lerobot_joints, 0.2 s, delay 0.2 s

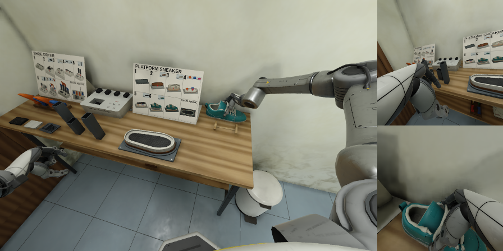R joints 73 67 -100 72 -113 15 -98, 751 -389 62, 24 37 -90, 90 -44 5, 91, tips 10 -3 134, 25 109 136, 6 101 135, -12 103 131. L joints 49 104 -96 137 -26 -36 146, 481 350 171, 32 -34 -89, -94 -25 -24, 31, tips 13 -18 134, 16 -84 135, 7 -47 80, -11 -43 71. Torso joints 713. Base. Camera 133 -18 632, 67 -16 -73, -23 -97 0
{"right_j1.pos": 72.6, "right_j2.pos": 67.2, "right_j3.pos": -100.3, "right_j4.pos": 72.2, "right_j5.pos": -113.1, "right_j6.pos": 14.9, "right_j7.pos": -97.8, "right_grip.pos": 88, "right_thumb_x.pos": 9.9, "right_thumb_y.pos": -2.7, "right_thumb_z.pos": 134.0, "right_index_x.pos": 24.8, "right_index_y.pos": 108.8, "right_index_z.pos": 136.0, "right_middle_x.pos": 6.4, "right_middle_y.pos": 100.7, "right_middle_z.pos": 135.4, "right_ring_x.pos": -11.7, "right_ring_y.pos": 102.6, "right_ring_z.pos": 131.0, "left_j1.pos": 48.7, "left_j2.pos": 104.5, "left_j3.pos": -95.8, "left_j4.pos": 137.5, "left_j5.pos": -25.9, "left_j6.pos": -36.4, "left_j7.pos": 146.1, "left_grip.pos": 30, "left_thumb_x.pos": 13.2, "left_thumb_y.pos": -17.9, "left_thumb_z.pos": 133.7, "left_index_x.pos": 16.0, "left_index_y.pos": -83.7, "left_index_z.pos": 135.4, "left_middle_x.pos": 7.1, "left_middle_y.pos": -46.9, "left_middle_z.pos": 80.5, "left_ring_x.pos": -10.6, "left_ring_y.pos": -43.3, "left_ring_z.pos": 71.2, "t1.pos": 713.1, "forward.pos": 0.0, "left.pos": 0.0, "turn_left.pos": 0.0}

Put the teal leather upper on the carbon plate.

{"right_j1.pos": 73.3, "right_j2.pos": 72.9, "right_j3.pos": -94.4, "right_j4.pos": 85.2, "right_j5.pos": -124.4, "right_j6.pos": 23.9, "right_j7.pos": -87.5, "right_grip.pos": 70, "right_thumb_x.pos": 9.9, "right_thumb_y.pos": 11.3, "right_thumb_z.pos": 135.0, "right_index_x.pos": 24.5, "right_index_y.pos": 104.8, "right_index_z.pos": 137.3, "right_middle_x.pos": 6.4, "right_middle_y.pos": 99.7, "right_middle_z.pos": 135.4, "right_ring_x.pos": -11.7, "right_ring_y.pos": 102.8, "right_ring_z.pos": 130.9, "left_j1.pos": 48.6, "left_j2.pos": 104.6, "left_j3.pos": -95.8, "left_j4.pos": 137.5, "left_j5.pos": -26.1, "left_j6.pos": -36.4, "left_j7.pos": 146.1, "left_grip.pos": 31, "left_thumb_x.pos": 13.4, "left_thumb_y.pos": -17.8, "left_thumb_z.pos": 133.7, "left_index_x.pos": 16.0, "left_index_y.pos": -83.6, "left_index_z.pos": 135.4, "left_middle_x.pos": 7.1, "left_middle_y.pos": -46.9, "left_middle_z.pos": 79.7, "left_ring_x.pos": -10.7, "left_ring_y.pos": -43.9, "left_ring_z.pos": 71.1, "t1.pos": 713.2, "forward.pos": 0.0, "left.pos": -0.1, "turn_left.pos": 0.0}
